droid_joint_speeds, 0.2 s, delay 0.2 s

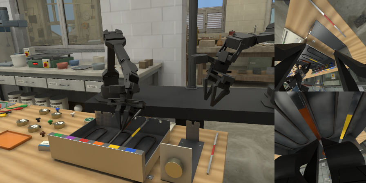R joints 35 29 88 -36 40 68, 557 -214 890, 58 -6 -81, 15 99 3, 5. L joints 37 32 59 13 71 -39, 488 92 990, 11 -35 -93, 96 28 1, 66. Camera 1230 69 1239, -91 -29 -28, -29 96 -5

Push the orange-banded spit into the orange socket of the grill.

[-0.02, 0.01, -0.02, -0.03, 0.00, 0.00, 0.99, 0.00, 0.00, 0.00, 0.00, 0.00, 0.00, 0.00]
